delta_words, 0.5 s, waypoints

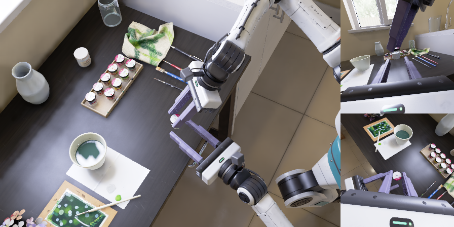R -65 1006 545, -53 84 -14, -26 0 97, 32. L -53 1060 534, -70 0 71, 71 0 70, 50. Camera 1138, -7 87 48, 100 8 0

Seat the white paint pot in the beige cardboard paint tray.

R left 118 down 5 away 57 tipaway 0 close 6 L left 15 down 5 tipnear 1 ccw 1 tipright 3
